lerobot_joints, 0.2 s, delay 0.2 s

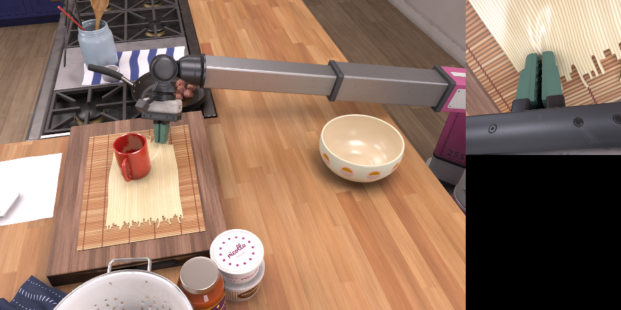R joints 47 101 322 344 28 -91 111, 829 -829 68, 45 21 -87, 42 -91 0, 3. Camera 1426 -164 792, -60 -43 -67, -57 82 -2
{"j1.pos": 47.1, "j2.pos": 100.9, "j3.pos": 321.6, "j4.pos": 343.9, "j5.pos": 28.4, "j6.pos": -90.7, "j7.pos": 111.0, "grip.pos": 4}

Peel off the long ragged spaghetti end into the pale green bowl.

{"j1.pos": 47.9, "j2.pos": 101.6, "j3.pos": 322.4, "j4.pos": 344.6, "j5.pos": 28.6, "j6.pos": -91.0, "j7.pos": 110.4, "grip.pos": 2}
